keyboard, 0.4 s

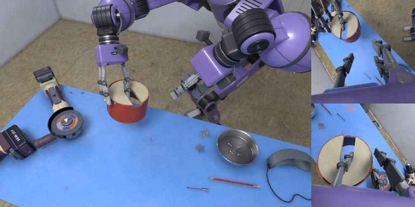R -129 517 469, 10 77 -62, -90 -19 -39, 57. L 86 446 430, -43 88 20, 72 20 67, 62. Camera 740, 0 76 64, 100 0 0

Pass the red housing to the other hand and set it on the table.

R> d1 f1 s2 e1 x22
